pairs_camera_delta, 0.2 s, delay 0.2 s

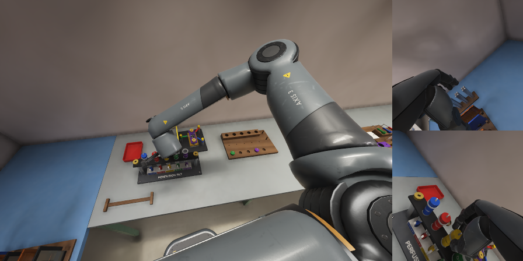R -152 105 626, 2 63 78, -51 -66 55, 21, tips 14 28 123, 25 63 124, 6 68 124, -14 43 56. L -663 227 287, -1 67 74, 100 -5 5, 96, tips 17 13 122, 29 -106 123, 6 -107 125, -18 -107 121. Base. Head -17 48. Camera 722, 0 -67 -74

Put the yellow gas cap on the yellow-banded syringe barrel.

R: position x=+11 y=-15 z=-12 rotation rx=-0.1 ry=+1.4 rz=+1.4 grip=+21 thumb thumb_x=+2 thumb_y=-11 thumb_z=+0 index index_x=+1 index_y=+11 index_z=+0 middle middle_x=+0 middle_y=+10 middle_z=+0 ring ring_x=+0 ring_y=-3 ring_z=+6 | L: position x=+0 y=+0 z=+0 | base forward=+0 left=+0 turn_left=+0.0
